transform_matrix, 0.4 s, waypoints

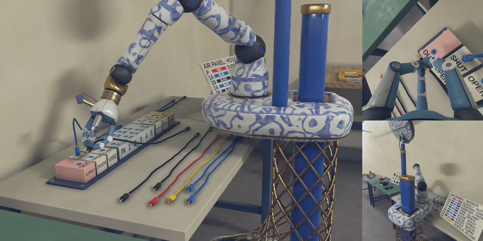R 486 458 114, 18 62 -77, 26 -78 -57, 3, tips 0 -5 141, 11 2 144, -11 2 144. Base. Camera -128 1542 530, 27 -92 -27, -96 -28 -3
matrix: 0.949 0.259 0.177 0.486 0.099 -0.782 0.615 0.458 0.298 -0.566 -0.768 0.114; gripper: 0.003; thumb: 0.000 -0.005 0.141; index: 0.011 0.002 0.144; middle: -0.011 0.002 0.144
base: 0.000 0.000 0.000

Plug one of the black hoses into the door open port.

matrix: 0.755 0.576 0.314 0.458 0.387 -0.777 0.497 0.455 0.530 -0.254 -0.809 0.119; gripper: 0.008; thumb: 0.000 0.005 0.134; index: -0.013 -0.008 0.127; middle: 0.013 -0.007 0.127
